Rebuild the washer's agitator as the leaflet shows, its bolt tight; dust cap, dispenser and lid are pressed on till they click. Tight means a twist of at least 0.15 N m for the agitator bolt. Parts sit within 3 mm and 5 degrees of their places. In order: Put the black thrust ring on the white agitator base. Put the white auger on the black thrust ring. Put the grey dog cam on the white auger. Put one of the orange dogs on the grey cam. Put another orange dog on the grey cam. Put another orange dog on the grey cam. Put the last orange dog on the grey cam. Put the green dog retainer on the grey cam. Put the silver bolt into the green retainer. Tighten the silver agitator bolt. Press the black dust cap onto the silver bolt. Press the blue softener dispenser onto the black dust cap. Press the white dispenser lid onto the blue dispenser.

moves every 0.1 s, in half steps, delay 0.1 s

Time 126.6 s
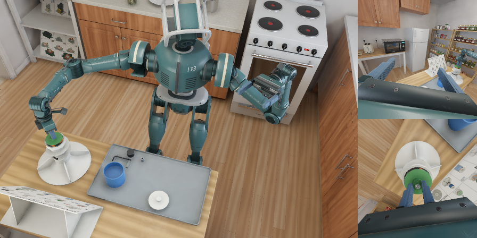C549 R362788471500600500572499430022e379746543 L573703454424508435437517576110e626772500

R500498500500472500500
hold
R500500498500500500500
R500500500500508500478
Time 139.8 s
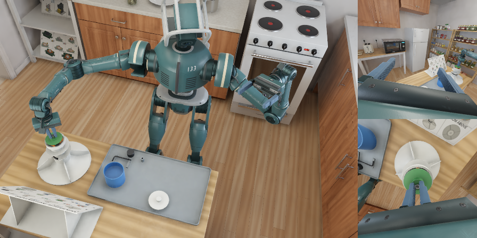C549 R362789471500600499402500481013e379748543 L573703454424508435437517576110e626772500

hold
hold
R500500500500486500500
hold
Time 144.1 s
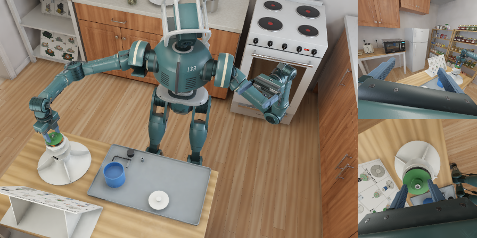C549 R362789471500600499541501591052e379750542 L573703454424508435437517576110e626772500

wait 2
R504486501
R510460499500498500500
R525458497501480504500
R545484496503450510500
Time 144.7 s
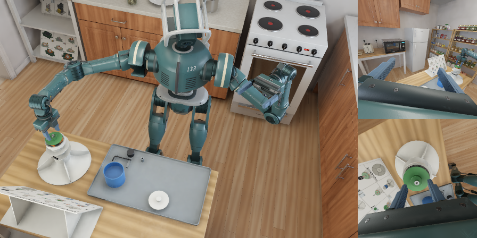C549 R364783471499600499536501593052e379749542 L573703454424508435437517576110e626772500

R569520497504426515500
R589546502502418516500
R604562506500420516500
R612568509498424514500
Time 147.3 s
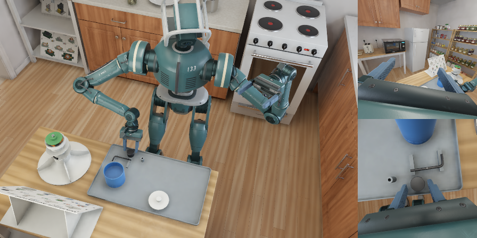C549 R446839485493593464402500520052e386774541 L573703454424508435437517576110e626772500

R497524492
hold
hold
hold
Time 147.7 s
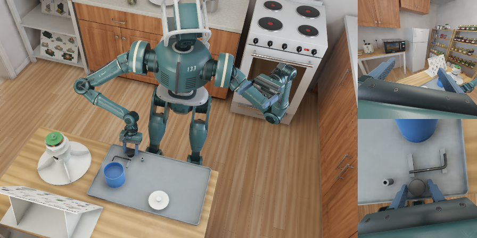C549 R446842484494593464402501519052e386775541 L573703454424508435437517576110e626772500

R500500500
R500500500500500500477
hold
hold
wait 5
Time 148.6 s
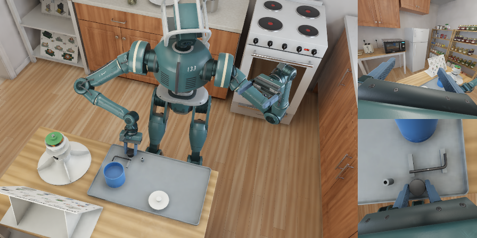C549 R446842484494593464402501519038e386775541 L573703454424508435437517576110e626772500

R500496498
R493474493
R480448485500502500500
R448432467500510500500
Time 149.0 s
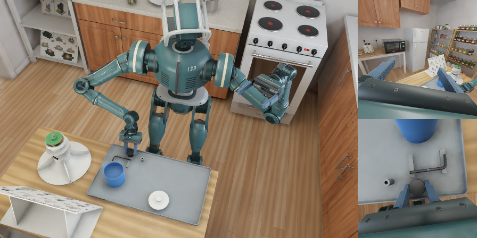C549 R445838483494593464402501519038e385772541 L573703454424508435437517576110e626772500

R418428449502518500500e477442509
R403424441502520500500
R399422442500518502500
R396420450500516502500
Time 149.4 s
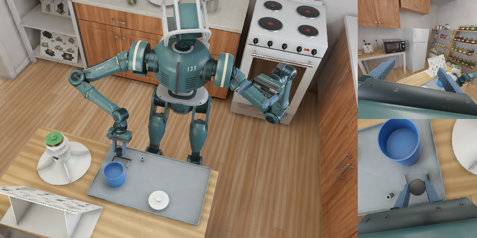C549 R428823473490593466405501530038e381761544 L573703454424508435437517576110e626772500

R393416454500516500500
R394414460498516500500
R393414468498516502500
R394412478500518502500
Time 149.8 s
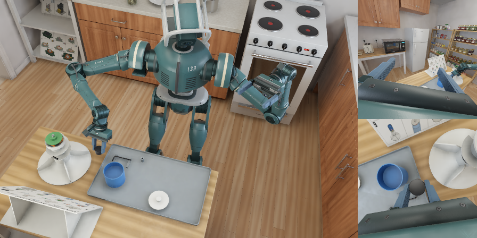C549 R406805464486593467409501541038e378754549 L573703454424508435437517576110e626772500

R392412490500520500500
R395416504500522500500
R397426519500522502500
R413448529500518502500
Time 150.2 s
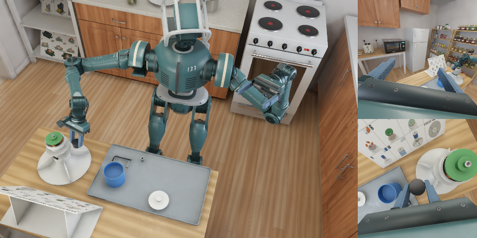C549 R384787463482593469416501554038e377748553 L573703454424508435437517576110e626772500

R435472534500514500500
R463490523
hold
hold
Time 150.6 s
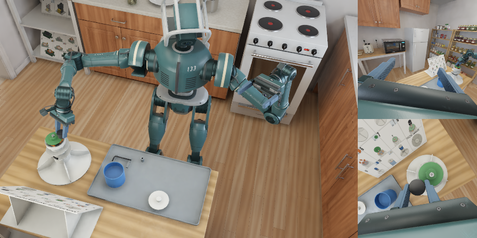C549 R372781469479593470420501560038e377747558 L573703454424508435437517576110e626772500

hold
hold
hold
R471504504
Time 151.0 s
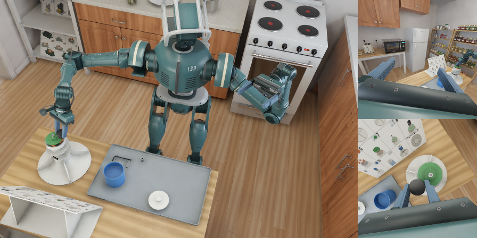C549 R373781468479593470420501560038e377747558 L573703454424508435437517576110e626772500

R445508507
R440514508
R457516506500500502500
R477512505
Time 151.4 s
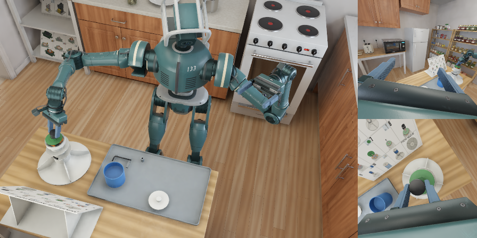C549 R362784470479593471420501560038e376746560 L573703454424508435437517576110e626772500

R492504501
hold
hold
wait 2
R498502502493500489500
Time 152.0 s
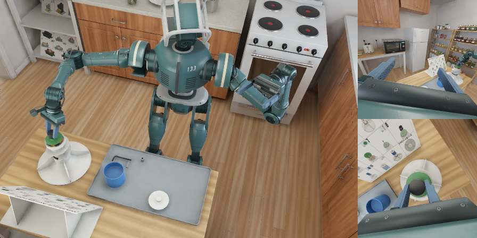C549 R361785470479593471420501560038e376746560 L573703454424508435437517576110e626772500

R496504503486502480500
R495506505488502482500
R498508502
R502508498
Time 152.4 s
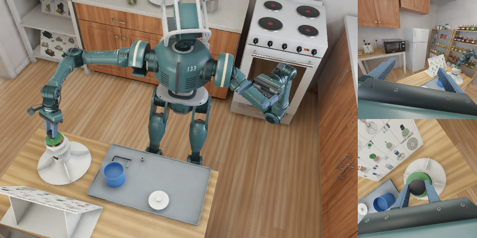C549 R361786470488593464421513560038e376746564 L573703454424508435437517576110e626772500

hold
R504504499
R504502497
R504504497503500504500
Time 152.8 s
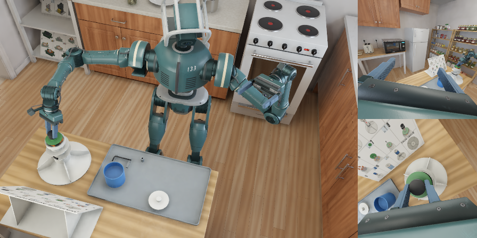C549 R361786470488593464421513560038e376746563 L573703454424508435437517576110e626772500

R504500497505500509500
R504500497507498511500
R504502497507498509500
R504506499507500507500
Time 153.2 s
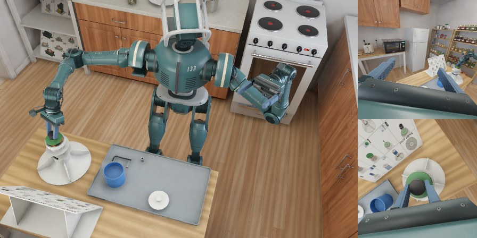C549 R361787470482593468420505560038e376747561 L573703454424508435437517576110e626772500

R502510498505500505500
R502512500
R502510500
R502506500
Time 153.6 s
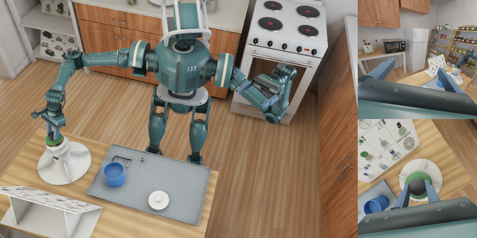C549 R361789470479593471420500561038e376747560 L573703454424508435437517576110e626772500

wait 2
R502506500
R502512500
R502516500
R502522500
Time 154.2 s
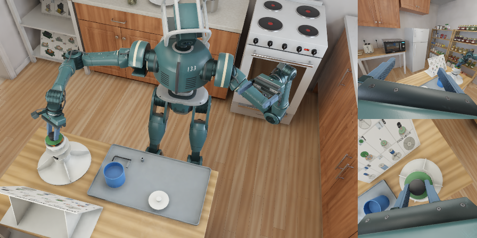C549 R361789470478593470421501561038e376747560 L573703454424508435437517576110e626772500

R502526500
R500502500502500500500
hold
hold
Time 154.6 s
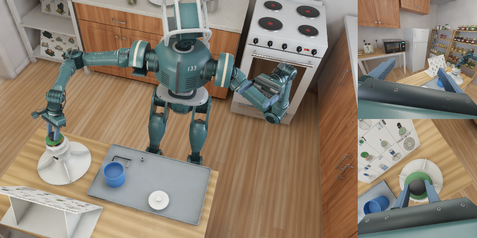C549 R361789470479593470421501561038e376747561 L573703454424508435437517576110e626772500

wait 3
R502500498502498500500
R502498498
hold
hold
R502498500502500500540
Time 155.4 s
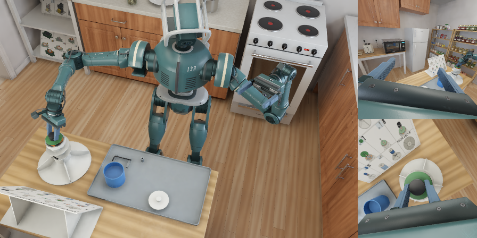C549 R361789470479593471420501560038e376747560 L573703454424508435437517576110e626772500

R502498500502500500540
R500498500500500500540
R498498500500500500540
R500500500500500500540
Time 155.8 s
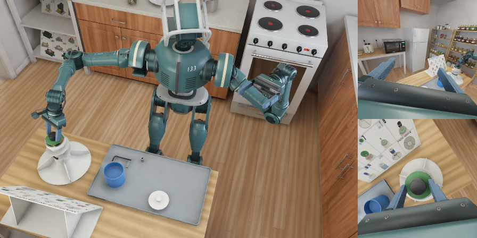C549 R361789470479593471420501560065e376747560 L573703454424508435437517576110e626772500

R500500500500500500540
hold
hold
R500500500
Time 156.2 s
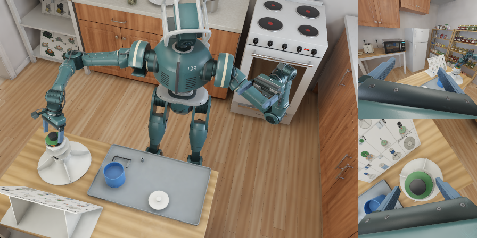C549 R361789470479593471420501560101e376747560 L573703454424508435437517576110e626772500

hold
hold
hold
R502496500
R509472509
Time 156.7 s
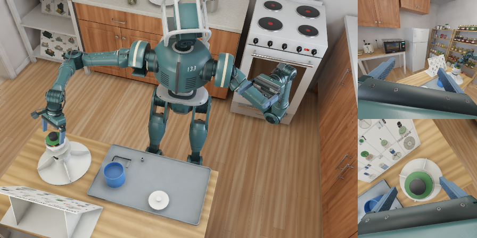C549 R362788470479593471420501560110e376747560 L573703454424508435437517576110e626772500

R524450517500496502500
R563452525493476505500
R602476524487454506500
R625510518485446506500
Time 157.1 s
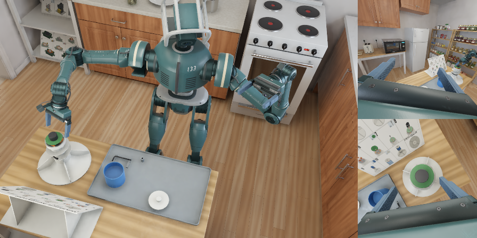C549 R374780474481591463411500546110e377744568 L573703454424508435437517576110e626772500

R630538507483446506500
R628558493483448504500
R625570482484450500500
R619578469484452498500
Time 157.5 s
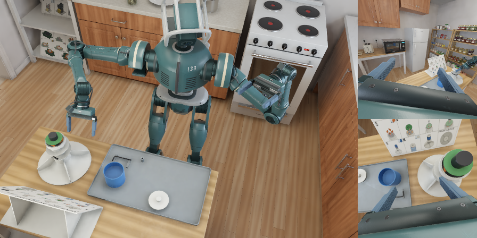C549 R400790473494585448401500511110e377743572 L573703454424508435437517576110e626772500

R610584460484452498500
R601586451484450498500
R588584447484452498500
R567572450488464496500e506542442
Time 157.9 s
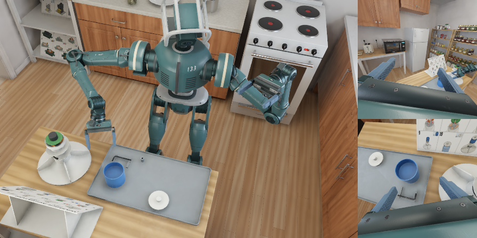C549 R421808464515579441403500476110e377752561 L573703454424508435437517576110e626772500

R545556462492480497500e508534453
R523530477496492499500
R509514493
hold
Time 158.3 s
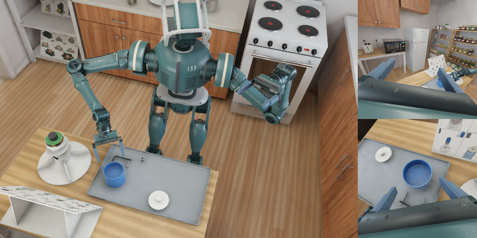C549 R427815458521577440405500467110e378757554 L573703454424508435437517575110e626772500

hold
R506518483
R511534463498498500500
R514546453
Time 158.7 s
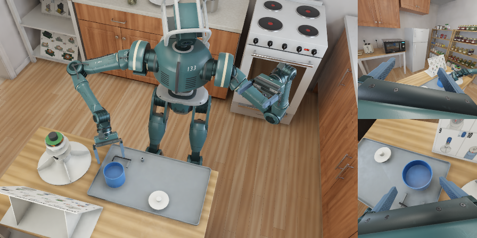C549 R429819455521577439406500467110e379760551 L573703454424508435437517576110e626772500

R514548455
R515546464
R512538469
R507522481
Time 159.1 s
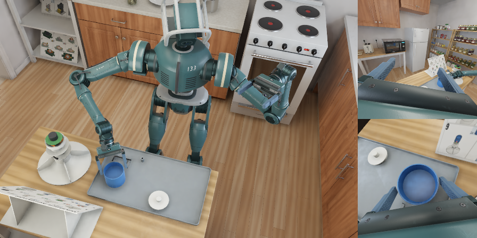C549 R431828446522577439406500467110e383767543 L573703454424508435437517576110e626772500

hold
hold
hold
R500500500500500498479
hold
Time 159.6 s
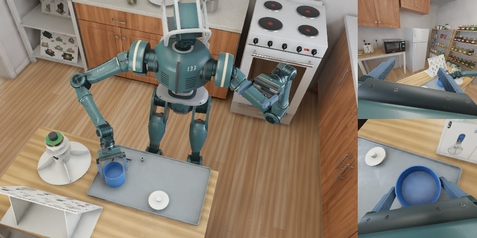C549 R432829445522576439406500467110e383768542 L573703454424508435437517576110e626772500

hold
hold
hold
hold
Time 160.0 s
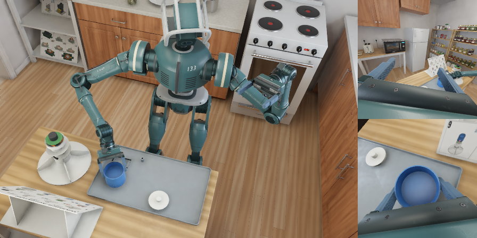C549 R432829445522576439406501467098e383768542 L573703454424508435437517576110e626772500

R498486502
R494462503500502502500
R481434506500516502500
R462414513500538500500e483464522
R447402517500550500500
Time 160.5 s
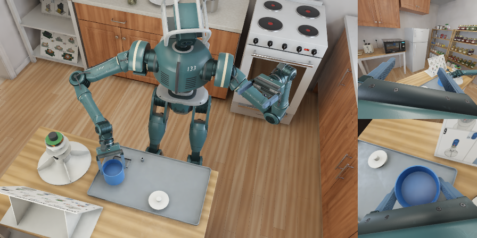C549 R429820447517577438403500474098e381763545 L573703454424508435437517576110e626772500

R441394520500550500500
R440392524500546500500
R440392526500544500500
R438392526500542500500
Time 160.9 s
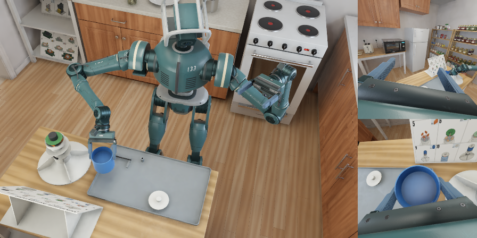C549 R417798452494576436400500509098e378755550 L573703454424508435437517576110e626772500

R436392528500542500500
R434398530502546500500
R433406532502550500500
R436424530500546500500
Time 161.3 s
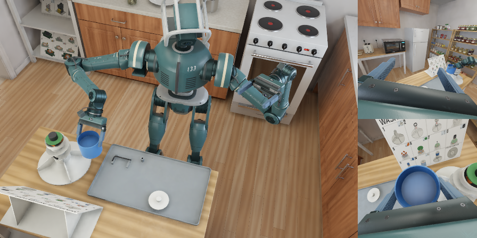C549 R403776458474577441409501541098e377750552 L573703454424508435437517576110e626772500

R444448527500536502500
R461472519502524500500
R481490508
R496498501500502500500
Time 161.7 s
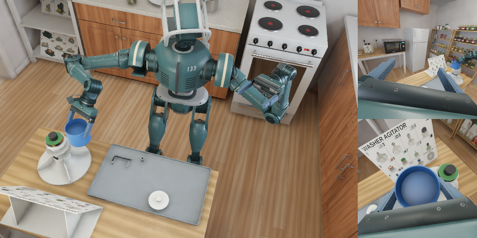C549 R393766463462577449420500560098e377748552 L573703454424508435437517576110e626772500

R500500500
hold
R484500502
R457502508
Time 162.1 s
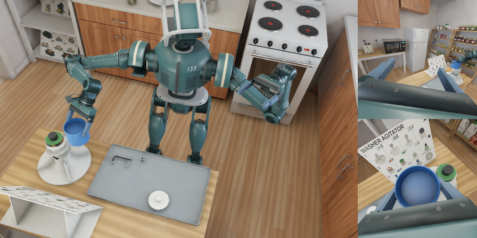C549 R393766463462577449420500560098e377748553 L573703454424508435437517576110e626772500

R432502513
R415502517
R407504518500500502500
R405504518
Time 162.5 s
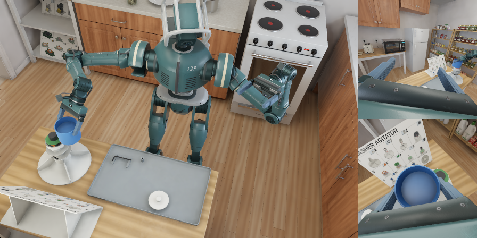C549 R378767466462577449420500560098e376745564 L573703454424508435437517576110e626772500

R415514517
R434534513
R456548510
R481550506
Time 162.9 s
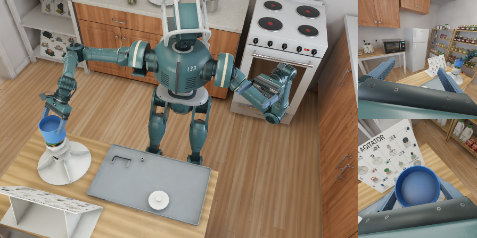C549 R362772469461577449420500560098e377743571 L573703454424508435437517576110e626772500

R496536501
R502516500
R502502500
hold
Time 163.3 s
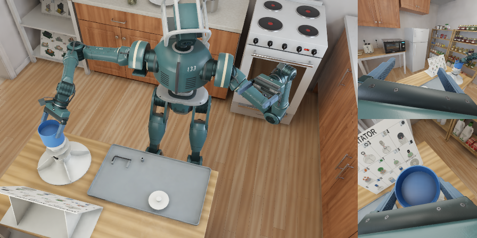C549 R361778469461576448420500560098e377742572 L573703454424508435437517576110e626772500

hold
R495502493507500495500
R491506489511500491500
R493510489509500493500
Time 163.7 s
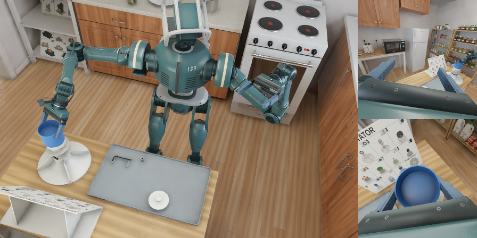C549 R360779468464580452420500560098e377744569 L573703454424508435437517576110e626772500

R496510497
R500508500
R502506502
R503502506
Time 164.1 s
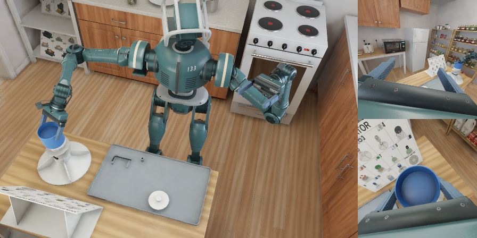C549 R360781468464581453420500560098e377744568 L573703454424508435437517576110e626772500

R507502509
R507504509498500502500
R503502504496500503500
R503502504496500503500
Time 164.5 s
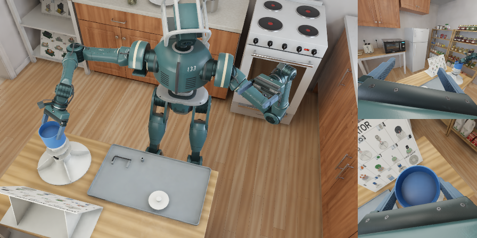C549 R361781469463579451420500560098e377743571 L573703454424508435437517576110e626772500

R503504504496500503500
R502504502497500504500
R498504500498500502500
hold
